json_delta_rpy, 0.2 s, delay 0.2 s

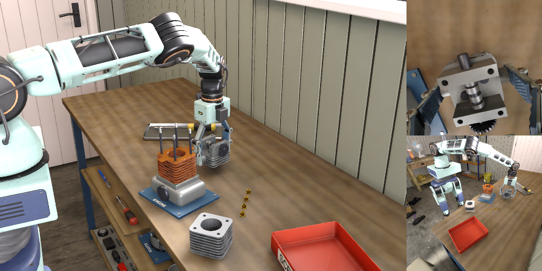R 583 338 49, -1 0 -100, 94 35 -1, 108. Base. Camera 97 -823 680, 33 85 -41, 93 -38 -3

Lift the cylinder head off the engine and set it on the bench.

{"arm": {"position": {"x": 0.4, "y": 0.0, "z": -7.8}, "grip": 0.71}}
